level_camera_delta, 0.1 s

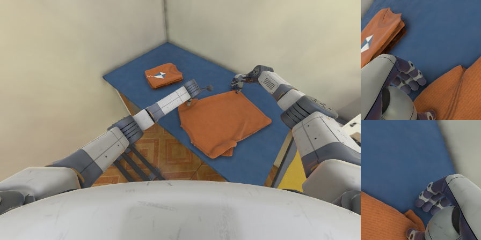R 366 594 631, 0 100 0, -23 0 97, 37, tips 15 21 124, 21 72 125, 4 73 125, -13 73 122, -27 75 109. L 42 595 524, 0 100 -1, 20 -1 -98, 43, tips 15 -18 124, 21 -76 125, 4 -76 125, -13 -76 122, -28 -78 109. Base. Head 0 57. Camera 618, 0 84 54, 100 0 0

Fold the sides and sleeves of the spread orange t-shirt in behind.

R500510500500500500501t500500500i500500500m500500500r500500500l500500500 L500510500500500500501t500500500i500500499m500500500r500500500l500500500
